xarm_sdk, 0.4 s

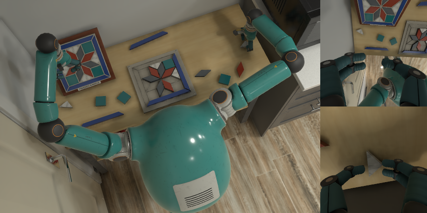R 425 -527 17, 0 1 -100, 98 -20 0, 35, tips 0 -26 129, 12 25 131, -12 26 131. L 395 330 368, 0 0 -100, 0 -100 0, 32, tips 0 25 129, 12 -24 131, -12 -24 131. Base. Camera -371 125 1649, 36 -7 -93, -34 -94 -6
right.set_servo_cartesian([425.1, -527.0, 16.8, -180.0, -0.4, 78.8])
right.set_gripper_position(234)
right.move_thumb(0.0, -26.5, 129.0)
right.move_index(11.5, 24.9, 131.1)
right.move_middle(-11.5, 25.7, 131.2)
left.set_servo_cartesian([395.2, 329.8, 367.9, 179.8, -0.3, 0.0])
left.set_gripper_position(217)
left.move_thumb(0.0, 25.3, 129.4)
left.move_index(11.5, -24.0, 130.7)
left.move_middle(-11.5, -24.0, 130.7)
base.move(0.0, 0.0, 0.0)

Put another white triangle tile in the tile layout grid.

right.set_servo_cartesian([424.8, -526.1, 10.8, -180.0, -0.4, 78.8])
right.set_gripper_position(160)
right.move_thumb(0.0, -21.5, 129.0)
right.move_index(11.5, 18.9, 130.2)
right.move_middle(-11.5, 19.7, 130.2)
left.set_gripper_position(215)
left.move_thumb(0.0, 25.3, 129.6)
left.move_index(11.5, -23.9, 130.8)
left.move_middle(-11.5, -23.9, 130.8)
